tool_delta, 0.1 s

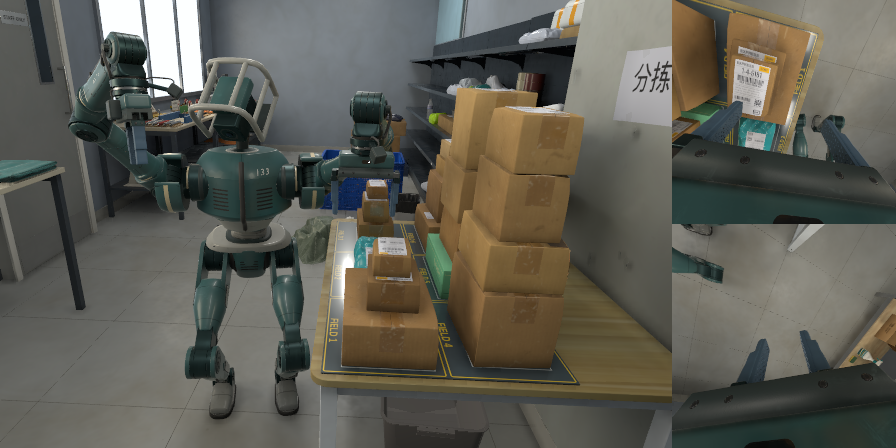R -396 184 880, 7 98 -17, 58 -18 -79, 44. L 66 282 886, 0 100 1, -100 0 4, 110. Base. Camera 1307, 1 34 94, 100 -3 0

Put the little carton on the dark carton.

R500500500 L501545490
